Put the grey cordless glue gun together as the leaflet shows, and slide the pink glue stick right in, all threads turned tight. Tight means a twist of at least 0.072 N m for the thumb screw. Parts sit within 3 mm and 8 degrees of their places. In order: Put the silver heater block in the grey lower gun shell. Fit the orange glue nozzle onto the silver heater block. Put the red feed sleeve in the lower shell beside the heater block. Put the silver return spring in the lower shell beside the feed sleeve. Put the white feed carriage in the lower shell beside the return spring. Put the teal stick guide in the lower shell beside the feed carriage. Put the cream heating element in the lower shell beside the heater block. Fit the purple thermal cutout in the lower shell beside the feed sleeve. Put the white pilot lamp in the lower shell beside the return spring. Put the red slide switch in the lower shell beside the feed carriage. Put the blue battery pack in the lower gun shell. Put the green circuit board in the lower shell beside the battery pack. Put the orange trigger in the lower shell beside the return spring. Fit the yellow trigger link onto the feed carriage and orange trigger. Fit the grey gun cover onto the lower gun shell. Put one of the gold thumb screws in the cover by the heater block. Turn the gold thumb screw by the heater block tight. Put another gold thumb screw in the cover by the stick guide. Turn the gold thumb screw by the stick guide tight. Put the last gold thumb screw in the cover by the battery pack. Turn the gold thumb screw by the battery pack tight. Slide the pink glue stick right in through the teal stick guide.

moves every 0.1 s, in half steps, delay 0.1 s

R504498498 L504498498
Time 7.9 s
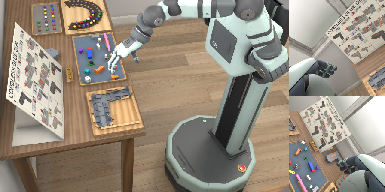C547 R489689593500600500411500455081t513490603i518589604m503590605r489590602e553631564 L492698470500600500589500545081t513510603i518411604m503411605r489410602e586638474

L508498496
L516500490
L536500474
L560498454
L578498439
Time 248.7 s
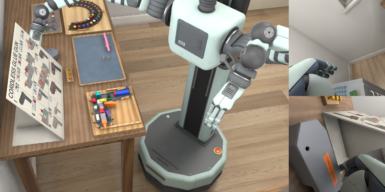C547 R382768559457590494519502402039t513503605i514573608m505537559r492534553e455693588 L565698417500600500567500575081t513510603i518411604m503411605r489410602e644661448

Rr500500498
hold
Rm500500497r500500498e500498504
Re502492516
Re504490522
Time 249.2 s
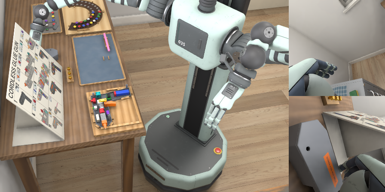C547 R382768559457590494519502402039t513503605i512574607m505537555r492534550e455693588 L565698417500600500567500575081t513510603i518411604m503411605r489410602e644661448

Rm500501498r500501498e508490520
R502496502e504496518
Re506498518
Re506500518
Rr500501499e506504520
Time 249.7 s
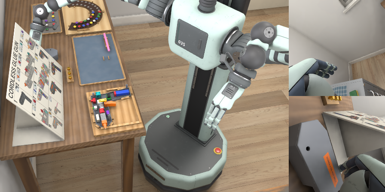C547 R382768559457590493519502402040t513503605i512574607m505538553r492535548e457691593 L565698417500600500567500575081t513510603i518411604m503411605r489410602e644661448

hold
Re504508514
R502498502
Re504512512
hold
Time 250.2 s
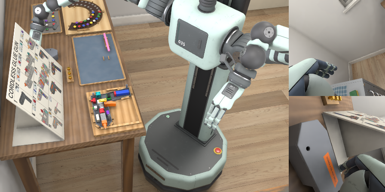C547 R382768559457590493519502402040t513503605i512574607m505538553r492536547e458692598 L565698417500600500567500575081t513510603i518411604m503411605r489410602e644661448

Re502514510
hold
Re500516502
hold
R504498502e500518502
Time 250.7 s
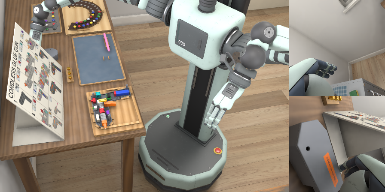C547 R382768559457590493519502402040t513503605i512574607m505538553r492536547e459695599 L565698417500600500567500575081t513510603i518411604m503411605r489410602e644661448

R504498500500502500500e498520502
Re498518500
R502494500
R502486500
R502470498
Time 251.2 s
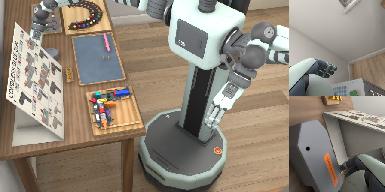C547 R382768560457590494518502402040t513503605i512574607m505538553r492536547e459699600 L565698417500600500567500575081t513510603i518411604m503411605r489410602e644661448

R502446498
R506432500
R508430500
R516444498500504498500
R530468494500510496500
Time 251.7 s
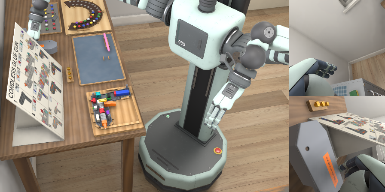C547 R383754559456590494518502402040t513503605i512574607m505538553r492536547e460695601 L565698417500600500567500575081t513510603i518411604m503411605r489410602e644661448

R546486498500514496500
R562494506498516496500
R574496517498516494500
R582498527498516494500
R586496533498516496500e560564558
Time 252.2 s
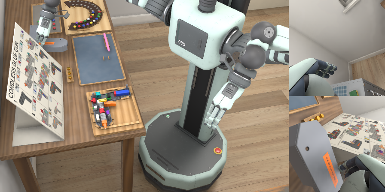C547 R397751561460592498505500400040t513503605i512574607m505538553r492536547e468702615 L565698417500600500567500575081t513510603i518411604m503411605r489410602e644661448

R588498533500518496500e564558552
R586498529500518496500e562544544
R580498521500516496500e560526540
R572498513500516496500e552510534
R560498500500516496500t501534495i503469497e540500526
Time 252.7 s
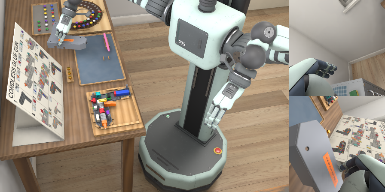C547 R418751568463593504489500401040t513503605i512574607m505538553r492536547e484715628 L565698417500600500567500575081t513510603i518411604m503411605r489410602e644661448

R550498488498516496500e530500518
R542498478498516496500e514500508
R536498472500518498500e504500502
R534498470500518498500
R534498470500516498500
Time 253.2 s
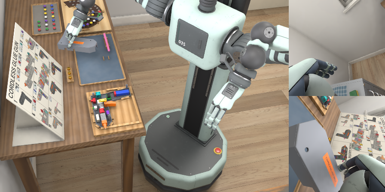C547 R430751564466594509474500403040t512503605i513574607m505538553r492536547e491715632 L565698417500600500567500575081t513510603i518411604m503411605r489410602e644661448

R534498470500516498500
R532498468500518498500e480496490
R530498466500518498500
R528498464500516498500
R528500462500516498500
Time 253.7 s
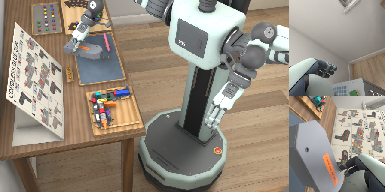C547 R438751556470594514459500409040t512503605i513574607m505538553r492536547e487714630 L565698417500600500567500575081t513510603i518411604m503411605r489410602e644661448

R526498460500518498500
R524498458500518498500
R522498454500516500500t503534495
R520500452502516500500
R520500450500516498500
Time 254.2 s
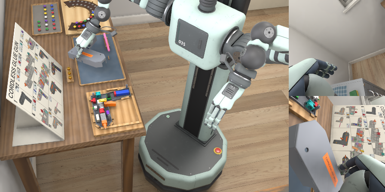C547 R444751545473594519446501416040t512503605i513574607m505538553r492536547e474705621 L565698417500600500567500575081t513510603i518411604m503411605r489410602e644661448

R516500456500512498500
R510498472500510500500e468450450 Le498500500
R504496482500510500500e480444458
R504494482500510502500e482434454
R508496470502512500500e479420428
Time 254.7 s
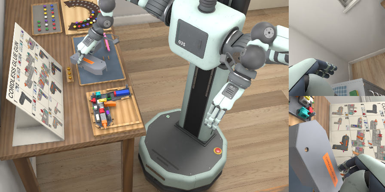C547 R447751536476594522437502422040t512503605i513574607m505538553r492536547e463692606 L565698417500600500567500575081t513510603i518411604m503411605r489410602e644661448

R512500454502514498500t504534495e481408398
R512500442502516500500e489404376
R512500440502518500500e501414370
R512498442502518500500e513428374
R512498444500516500500e525442380
